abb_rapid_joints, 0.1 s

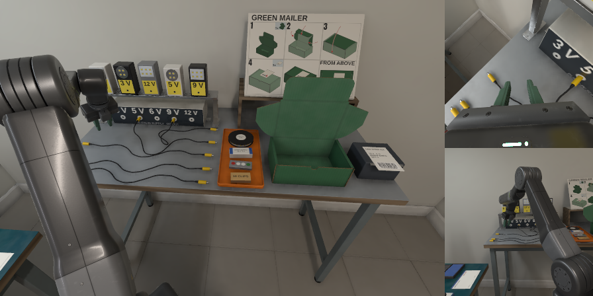R joints 19 47 52 9 57 -21, 728 -269 71, 42 -1 -91, -3 -100 0, 34. Torso joints 283. Base. Head -47 39. Camera -109 -64 536, 53 -57 -63, -73 -68 0
MoveAbsJ [19.0,47.2,52.1,8.7,57.0,-20.7], vmax, fine, tool0;
g_MoveTo 34.3;
Set_torso [282.6];
Set_base [0.0,0.0,0.0];
Set_head [-46.8,38.8];

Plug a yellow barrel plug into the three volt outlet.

MoveAbsJ [18.3,48.3,49.6,14.2,60.9,-34.8], vmax, fine, tool0;
Set_base [0.1,0.0,0.0];
